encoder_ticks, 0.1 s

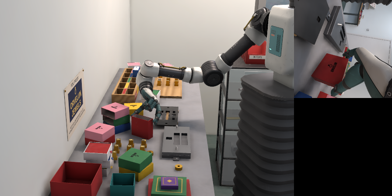R joints 31 22 70 82 -95 -147, 549 -210 79, 63 53 -58, -65 76 0, 96, tips 15 -12 123, 23 106 124, 6 106 125, -10 40 66, -22 39 60. Torso joints 387. Base. Camera 952 1314 738, -25 -91 -34, -96 26 0
2401,2298,2843,2982,962,371,96,15,-12,123,23,106,124,6,106,125,-10,40,66,-22,39,60,387,0,0,2048

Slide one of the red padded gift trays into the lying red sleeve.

2396,2303,2857,2988,961,380,96,15,-13,123,24,106,124,6,107,125,-10,40,66,-21,39,60,387,0,0,2048
